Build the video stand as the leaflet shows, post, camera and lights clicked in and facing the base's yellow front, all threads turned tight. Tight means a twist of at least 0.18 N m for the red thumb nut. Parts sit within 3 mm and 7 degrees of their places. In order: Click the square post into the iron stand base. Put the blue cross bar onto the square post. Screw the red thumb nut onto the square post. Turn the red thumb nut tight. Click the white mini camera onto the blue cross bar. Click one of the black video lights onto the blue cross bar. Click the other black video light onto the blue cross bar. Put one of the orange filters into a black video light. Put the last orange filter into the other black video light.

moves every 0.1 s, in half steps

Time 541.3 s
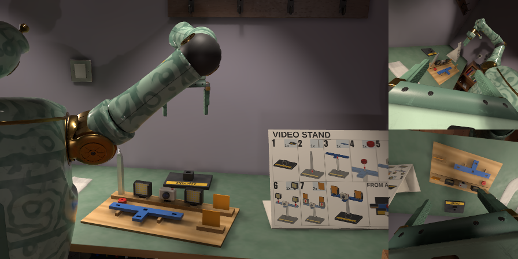C516 R491574559500600500402500481110e501523487 L349571555597509522524462411110e257606498

hold
R500494497 L500494497
R500484497e498484496 L500484497e498482496
R500470497e498466496 L501470496e500464492
R501456496e497450495 L501454496e502452491
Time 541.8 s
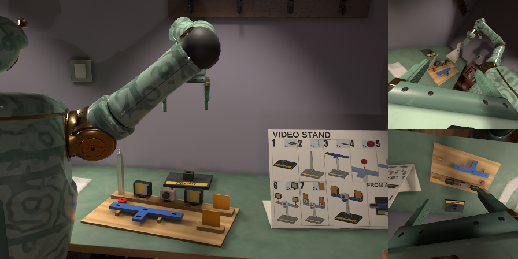C516 R490570558500600500402500481110e501520487 L349566555597509522524462411110e257603498

R501448496503500500500e491442495 L500446497501500501500e504446496
R501444499e496446496 L500446500e503446497
R500452500500500500500e499452499 L500452500e502450494
R500458500e499454501 L500456500e502454491
R500458500e497452500 L500458500e504456490
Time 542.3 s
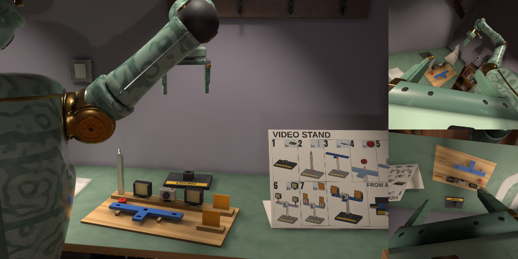C516 R491557558500600501402500481110e500506486 L349553555597510522524462410110e258589496

R500454500e503456500 L499456499e504454493
R500456500e500454500 L499456499e502454491
R500458500e500454500 L500456500e504452493
R500458500e497450500 L501458501e504454493
R500456500e499452501 L500456500e504452493
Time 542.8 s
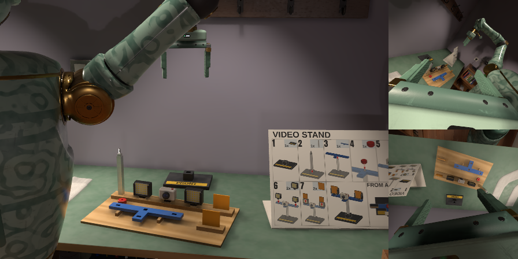C516 R491547558500600501402500481110e499493486 L349543555597510522524462410110e259577495

R500458500e499452501 L500458500e502454491
R499464501e501456501 L499464501499500499500e504456490
R499476501500500500500e503468503 L499478501e501468490
Re503486503 Le500484494
hold
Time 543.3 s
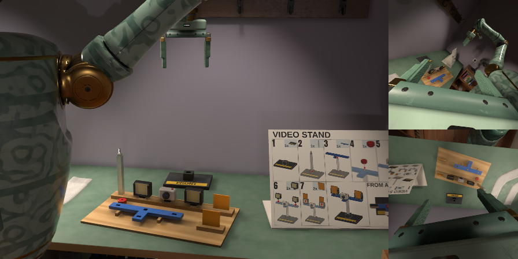C516 R490540558500600500402500481110e500484487 L349536555597510521523462411110e259567493

hold
L500496500
hold
R501498499
R507502501
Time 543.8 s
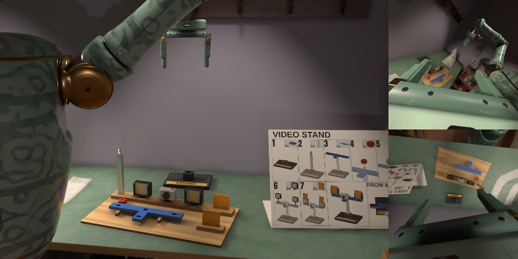C516 R491539559500600501402500481110e500484487 L349536555597510522524462411110e259567493

R517508505504496501500
R532516507507492504500e518518492
R549528508510488504500e523526489
R563542510513482503500e530540487
R573556514516476501500e539556486
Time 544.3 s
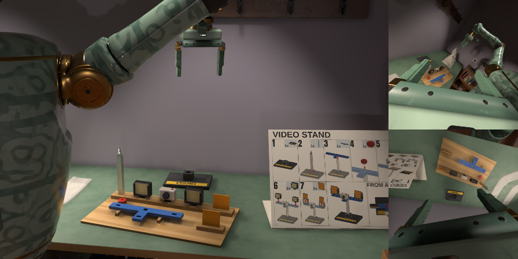C516 R500545561497600507404499472110e505490484 L349536555597509522523462411110e259567493

R579572519517470499500e542566489
R579590522517464496500e542576495
R575608527518456492500e540584501
R564622533518448489500e537592509
R548632543517438483500e531596519
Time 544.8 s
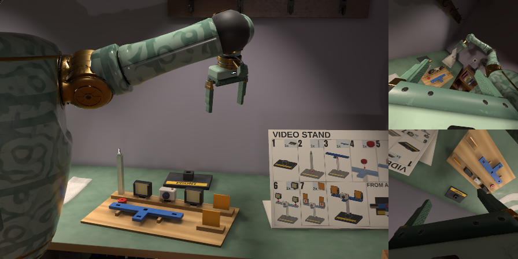C516 R521573569495597522423510437110e516511484 L349535555597510522524462411110e259567493

R529638552516430476500e522596533 L500500500
R508640560515422471500e513594546
R487630572514414467500e503586556
R468618581513406461500e494574567
R454600588514404454500e484566572
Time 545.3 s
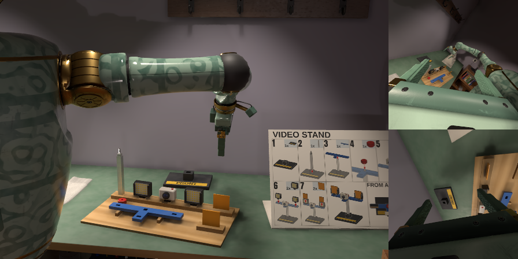C516 R519607587501595533494533406110e518534497 L349536555597510522524462411110e259567493

R443582591514402451500e479558572
R435560594515400450500e473540572
R432538595517404448500e469522574
R434520589517410448500e468510566
R437508580514418451500e467506561
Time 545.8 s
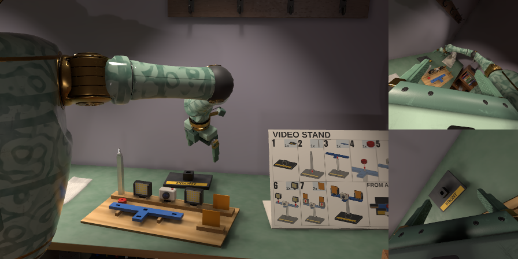C516 R504619609507588547572528437110e511544516 L349536556597510522524461411110e259567493

R443498570513428455500e469502553
R451492558512440460500e474500541
R460490545511452467500e479496532
R472490531507466477500e484492524
R484492518503482487500
